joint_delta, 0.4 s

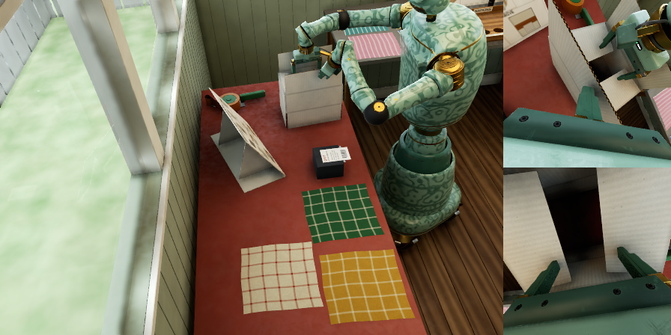R joints 90 25 -70 81 127 -132 3, 561 -144 194, 0 0 -100, 99 14 0, 108. L joints 86 27 -62 110 100 -97 75, 513 6 274, 36 -48 -80, -58 -79 22, 0. Torso joints 295. Base. Camera 744 1640 1353, 6 -72 -70, -99 3 -11

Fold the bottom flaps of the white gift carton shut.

R499498500497499501498500 L500483493488488504502500 B500500500
